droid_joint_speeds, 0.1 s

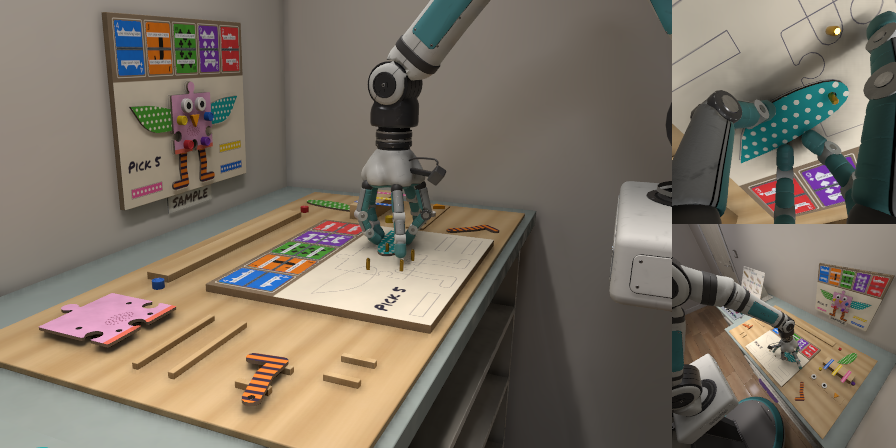R joints 7 21 119 0 40 -17, 510 -56 38, 0 0 -100, 99 17 0, 37, tips 0 -27 146, 99 -32 140, 15 22 146, -15 22 146, -99 -32 140. Torso joints 642. Base. Camera 171 903 336, 40 -88 -27, -91 -42 0

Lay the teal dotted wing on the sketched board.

[0.00, 0.00, 0.00, 0.00, 0.00, 0.00, 0.70, 0.000, -0.031, 0.004, 0.035, -0.011, -0.028, 0.011, 0.021, 0.003, -0.016, 0.025, 0.004, -0.033, -0.010, -0.031, 0.000, 0.000, 0.000, 0.00]
